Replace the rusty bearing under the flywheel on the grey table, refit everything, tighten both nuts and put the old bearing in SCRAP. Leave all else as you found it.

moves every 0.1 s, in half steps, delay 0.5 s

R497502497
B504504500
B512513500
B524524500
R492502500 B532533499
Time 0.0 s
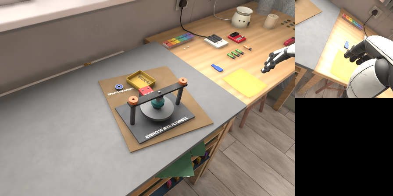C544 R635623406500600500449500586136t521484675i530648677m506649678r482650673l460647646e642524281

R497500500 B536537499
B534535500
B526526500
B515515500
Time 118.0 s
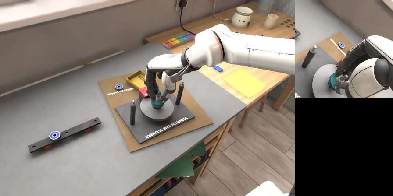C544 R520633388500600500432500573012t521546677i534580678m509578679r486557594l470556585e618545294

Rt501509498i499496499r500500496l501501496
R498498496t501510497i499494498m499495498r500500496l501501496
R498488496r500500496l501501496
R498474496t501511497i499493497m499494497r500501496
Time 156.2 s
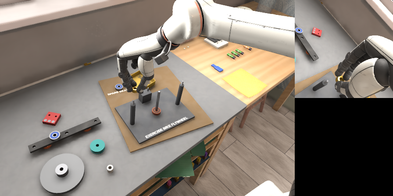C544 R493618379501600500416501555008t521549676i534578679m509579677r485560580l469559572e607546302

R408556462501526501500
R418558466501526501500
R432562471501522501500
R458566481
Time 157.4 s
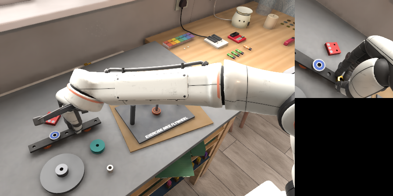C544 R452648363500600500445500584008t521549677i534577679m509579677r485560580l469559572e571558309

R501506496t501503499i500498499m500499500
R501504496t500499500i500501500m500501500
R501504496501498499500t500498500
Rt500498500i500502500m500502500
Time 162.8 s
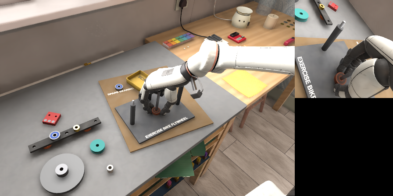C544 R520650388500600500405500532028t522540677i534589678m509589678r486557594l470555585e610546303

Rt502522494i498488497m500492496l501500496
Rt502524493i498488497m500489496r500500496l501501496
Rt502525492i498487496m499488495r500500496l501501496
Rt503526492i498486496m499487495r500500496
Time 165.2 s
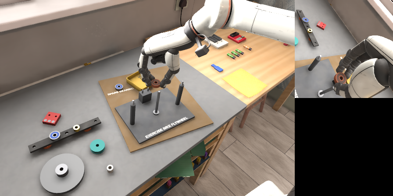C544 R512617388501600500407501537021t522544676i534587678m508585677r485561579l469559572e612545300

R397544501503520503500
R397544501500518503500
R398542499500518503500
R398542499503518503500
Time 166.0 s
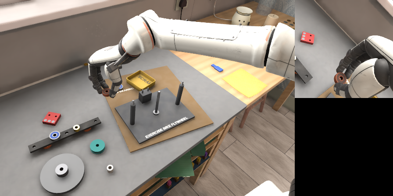C544 R469633390501600499421502561021t522544676i534587678m508585677r485561579l469559572e584553317

R463558499501508501500
R487556499
R500542497
R501526499t503533488i497481493m500485493
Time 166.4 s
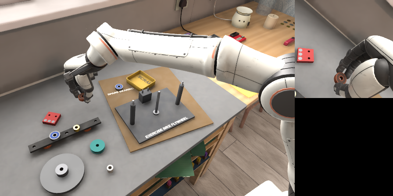C544 R449642391501600500429501571021t522544676i534587678m508585677r485561579l469559572e566563322

R501512499t504534488m500484493
Rt503530490i497482494m500486494
Rt504534488i496481493m499484493
Rt504536486i496480492m499483492
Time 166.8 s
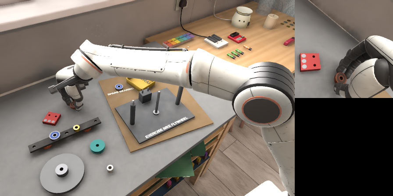C544 R444653391501600500432501573021t522544676i534587678m508585677r485561579l469559572e561568323

Rt503528491i497485495m500487495
R500504497500498500500t501510498i499495499m500496499
R501502496t500499500i500501500m500501500
Rt500499500i500501500m500501500
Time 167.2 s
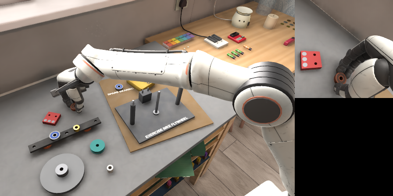C544 R444654391500600500432500573022t521543676i534587678m508585678r485561579l469559572e561568323

R500502497500498500500t500499500i500502500m500502500
Rt500498500i500502500m500502500
R500500497501498499500t500495500i500506500m500507500r500499502l500499502
R500490497t500491499i500510499m500511499
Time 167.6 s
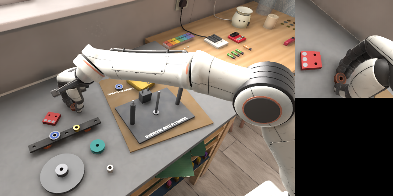C544 R444654391500600500431500573024t521542676i534588678m508586678r485561579l469559572e561568323

R500478497t500494500i499508500m500509500r500497509l501497507
R500472497t500498500i499504500m500504500r500498506l501499504
R500474497r501496506l501498508
R500484497t500502500i500499500r501498505l501499506
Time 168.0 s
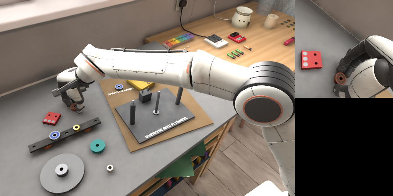C544 R444654391500600500430500572030t521539676i534591678m508590678r485561579l469559572e561568323

hold
Rr500500503
Rr499501502l501500501
hold
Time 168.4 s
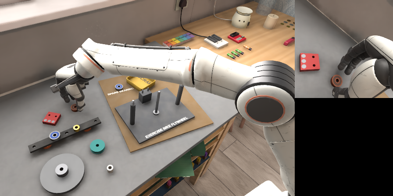C544 R444648391500600500430500572044t521534676i533599678m508598678r486557587l469557579e562567323

Rt500495502i499508502m500495497
Rt499480503i496524503m499476480
Rt500463502i494534502m499466456r500501501
Rt500458498i493539497m500470443
Rt501469496i492527495m501490455
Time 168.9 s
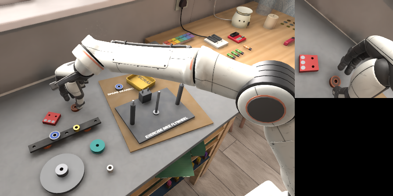C544 R444648391500600500430500572042t521535676i534598678m508598678r486556592l470556584e562567323

Ri494515496m501499472
Rm501501488
hold
Rt500507501i499493501m500499498
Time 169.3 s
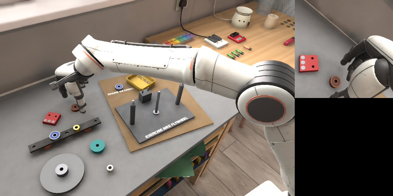C544 R444648391500600500430500572078t521499679i528634681m507563634r486557593l470556584e562567323

R509502502t500513502i500486502
R516500509t500517501i500483501
R525496517499500501500t500513500i500487500
R528496520t499511500i499488500
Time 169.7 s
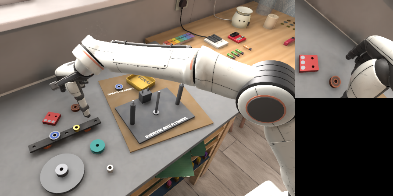C544 R444648391500600500430500572099t522485675i522648676m509562606r486557593l470556584e562567323

R529496521t499511500i499487500
R529498521t500514500i500487500
R529496521500502500500t500511500i500488496
R529496521t501509498i501488486
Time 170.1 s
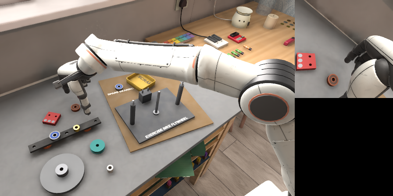C544 R447647394500600500430500572072t522502677i522630678m508562606r486557593l470556584e564565323

R529496521t500508492i502487479
R529496521t501510484
R531498520t500507485
R529496521t500503491
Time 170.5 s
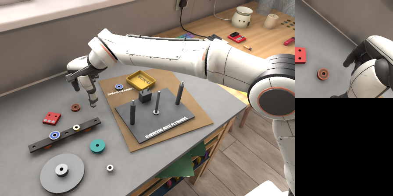C544 R454646399500600500431500572050t521516677i521614677m508562606r486557593l470556584e568563324

R529496521t501505492i500501505
R529496521t501508494i498504515m500500499r500500499l500500499
R528496520501502499500t501501498i499504508m501500500r500500501l500499500
R529496521t500500503i501496496r500501500l500499500
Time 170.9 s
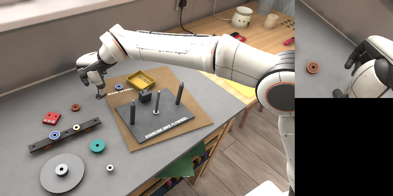C544 R460645404499600499431500572031t523528663i523601656m508562606r486557593l470556584e572561325

R529496518t500508501i503484487m500500497r500501497l500500498
R529498521t501520496i504477486m500499495r500500496l501501496
R531498523t502522492i504480490r500500496
R529498521t500491499i498511501m500501503r500500503l501500502
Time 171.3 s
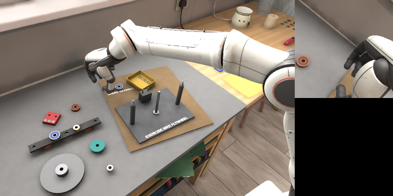C544 R467644410500600500431500572027t523535655i522605668m509562605r486557593l470556584e575560326

R529498521m500500503r500500503l500500503
R528502520500502500500i497517504m500500503
R526512519t500494500m500500502r500500501l500500501
R522520515i500501500
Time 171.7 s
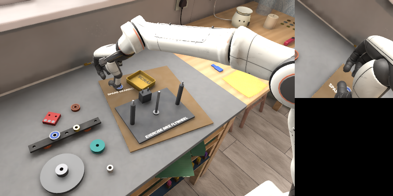C544 R473643415500600500431500573000t524550653i526582652m509561601r486557590l470556581e578558327

R515526508
R507528501
R500518497
hold
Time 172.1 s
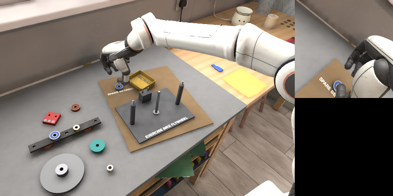C544 R480643420500600500432500573026t523533655i523600656m509561604r486557593l470556584e581558328

R498500496
hold
R500502497
R499508499
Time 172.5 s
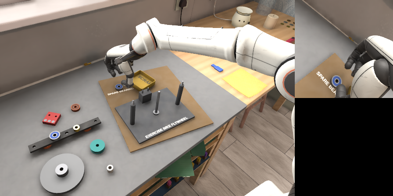C544 R482648422500600500432500573026t523533654i523600656m509561606r486557593l470556584e581558329

R500518500
R500532500
R501540499
R500538497
R500526497
R500512497501500499500
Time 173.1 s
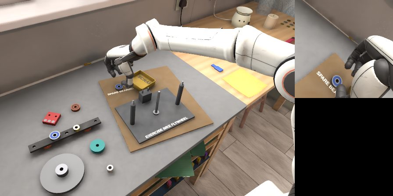C544 R482649422500600500432500573026t523533654i523600656m509561606r486557593l470556584e581558329

hold
hold
hold
R498504496
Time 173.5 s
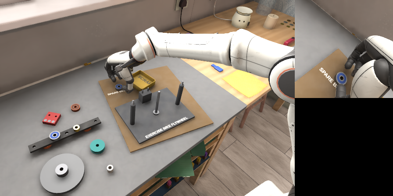C544 R482656422500600500432500573026t523533654i523600656m509561606r486557593l470556584e579560331

R498508496
R500510497
R500508497
R500500497
hold
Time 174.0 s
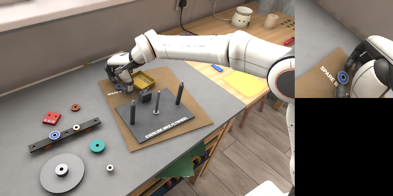C544 R482657422500600500432500573026t523533654i523600656m509561606r486557593l470556584e579560331

hold
hold
hold
hold
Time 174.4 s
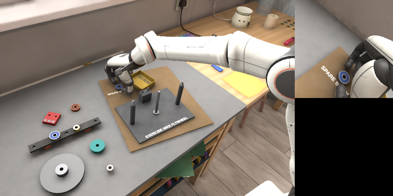C544 R482658422500600500432500573026t523533654i524600656m509561606r486557593l470556584e579560331

R498504496t500504500i500498500
R498506496t501507500i501495500
hold
Ri500495500
Ri500496500
Rt500501500i500496500
R501504496t500501500i501496500
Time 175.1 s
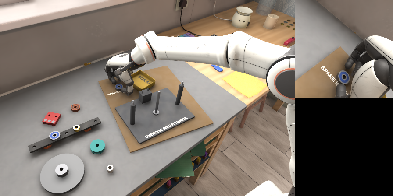C544 R482658422500600500432500573022t524536654i524599656m509561606r486557593l470556584e579560331

Rt500502500i500496501
Rt500503500i500501500
Rt500500499i500499499m500500499
Rt500504498i501496498m500500496r500500497l501500497
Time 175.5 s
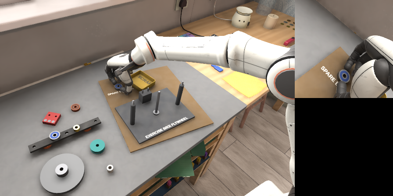C544 R482658422500600500432500573016t524540654i524594656m509561606r486557593l470556584e579560331

Rt500506497i501492497m500499495r500500496l501501496
Ri501492498m500500495r500500496
Rt501507498i501492498m500500495r500500496l501501496
R500500497m500500495r500500496
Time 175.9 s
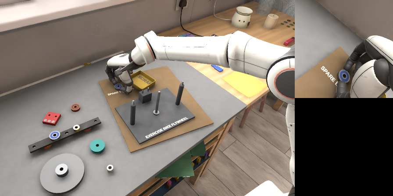C544 R482658422500600500432500573014t524541655i524593656m509561606r486557593l470556584e579560331

R500490497t501508498m500500496r500501496l500501497
R500476497i501492498m500500496r500501496l500501497
R501448493t500509497m500500496r499501496l500501497
R508428488500498500500m500500496r499501496l500501497
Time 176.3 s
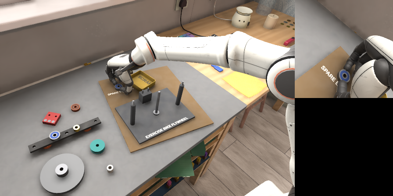C544 R482658422500600500432500573013t524542654i525591655m509561599r486557589l470557580e579560331

R523418475500490500500
R539422463500482500500t501509497m500501497r500501497l500501498
R554428449500478500500
R561440442499474499500m500502498r500502498
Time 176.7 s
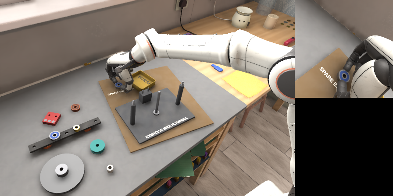C544 R482653422500600500432500573012t525542654i525590656m509561594r486558584l470558576e580559330

R564446439499474499500
R568448437499476499500
R569450436497476497500
R568456435497476497500
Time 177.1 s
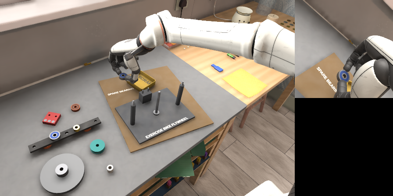C544 R490636415500600501424499565013t525542654i525591656m509562590r486559580l469559573e590552321

R564468439497476497500
R558482445497478497500
R548506457497482497500
R534528469497488497500
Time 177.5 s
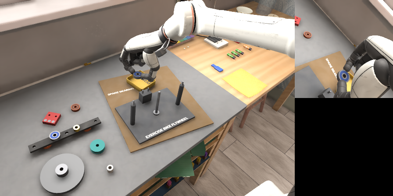C544 R505624402499600501413499550013t525542654i525591656m509563589r486560580l469559573e604547309

R516538482497494497500
R505532491
R501520496
hold
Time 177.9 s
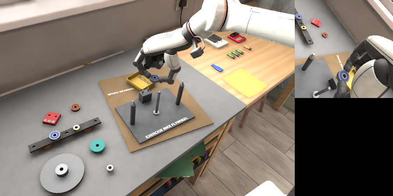C544 R517620391499600502406499535013t525542654i525591656m509563589r486560580l469559573e613545298

hold
hold
R498502496
R498508496
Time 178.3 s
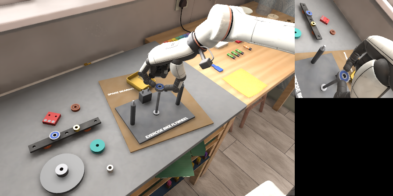C544 R520626389500600500406500533013t525542654i525591656m509563589r486560580l469559573e614545298

R501512496
R501512496
R498510496i502491496m500501500
R498512496
R500512497
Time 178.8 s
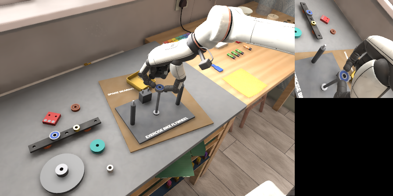C544 R520626389500600500406500533013t525542654i525591656m509563589r486560580l469559573e614545298

R500512497
R500512497
R498512496
R498510496
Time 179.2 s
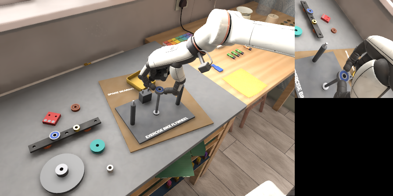C544 R520629389500600500406500533014t525542654i525590656m509564589r486560580l469559573e614545298

hold
R500500497
hold
hold
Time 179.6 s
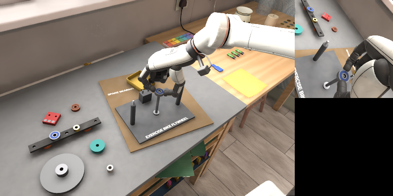C544 R520631389500600500406500533014t525542654i525590656m509564589r486560580l469559573e613545298

hold
hold
hold
R498502496500498500500t500505499i500495499
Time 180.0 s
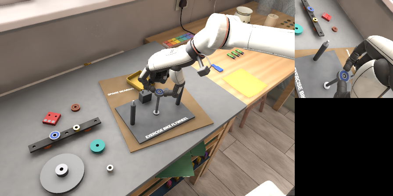C544 R520631389500600500406500533014t525542654i525590656m509564589r486560580l469559573e613545298

Rt500501500i500499500
Rt500499500i500501500
R500500497500498500500t500498499i500501499
R500492497t500498499i500502499
R498482496t500497500i500502500
R498464496t499494500i499506500m500498505r500498503l500499502
R497452494m500499508r500497509l500499505
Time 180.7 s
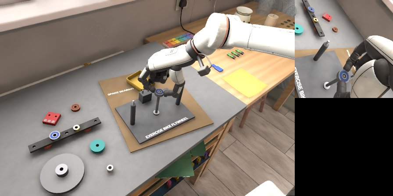C544 R520631389500600500405500532015t525541655i525591656m509564589r486560580l469559573e613545299

R498456493t499497500i499504500m500499508r500499507l500498504
R498474493m500500509r500499504l501498507
R497490494m500499508r500500503l501498506
Rm500499507l500500504
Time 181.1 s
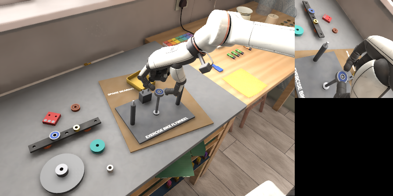C544 R520627389500600500405500531020t524538654i525594656m509564590r486560580l469559573e614545298

Rr500500503l501500503
Rr500500503
Ri500501501
Rt500497506i500506508m499500506
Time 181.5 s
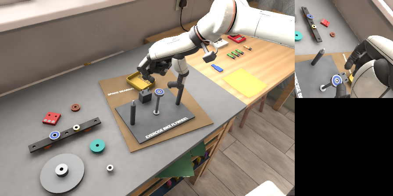C544 R520620388500600500405500531025t524534654i524598656m509562602r486558588l469556581e614545297

Rt500484517i501521519m498502529r500500501
R500500497t499465522i502538520m498531559r500500501
Rt502457514i505541511m500577563r500500502
Rt499468504i507522503m502575541l500499501
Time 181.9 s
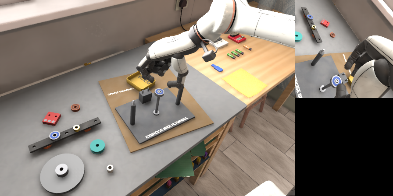C544 R520620388500600500405500531024t524534654i524598656m509562605r486558592l470556584e614545297

Rt498485499i507509499m502550512
R498502496t497494498i505503499m501523500
Rt499497499i503504499
Rt501499499i498502499m497493500
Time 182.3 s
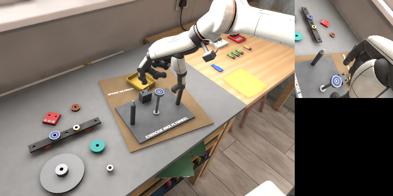C544 R520620388500600500405500531092t523501677i526638678m507591666r486558593l470556584e614545297

Rt503512503i498493502m496493501
Rt502517504i500493502m496492501
Rt501515503i502493502m498494501
Rt501516503i502492502
